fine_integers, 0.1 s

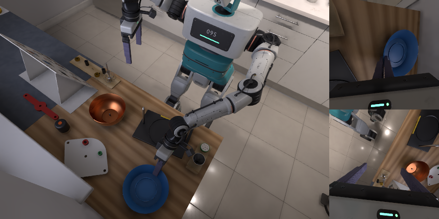R 380 -270 1049, 0 0 -100, 95 31 0, 128. L 733 103 826, 49 0 -87, 87 0 49, 4. Base. Camera 921 181 1647, -49 -22 -84, -53 84 8
38022,-27007,104915,-18490,-25353,7,12800,73287,10270,82617,19313,19383,5080,389,0,0,0

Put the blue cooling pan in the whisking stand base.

38024,-27009,104914,-18488,-25351,9,12800,73064,10255,83917,19303,19373,5071,0,-1,-1,0
